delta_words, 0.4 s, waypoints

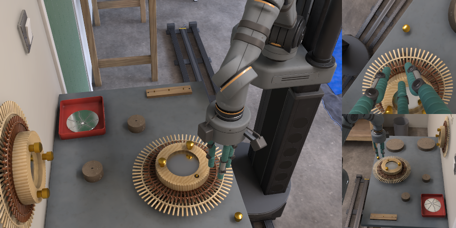R 131 755 589, 0 100 0, -1 0 -100, 34. Camera 886, 0 69 72, 100 0 0

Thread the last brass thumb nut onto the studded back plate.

R right 37 down 23 near 54 ccw 51
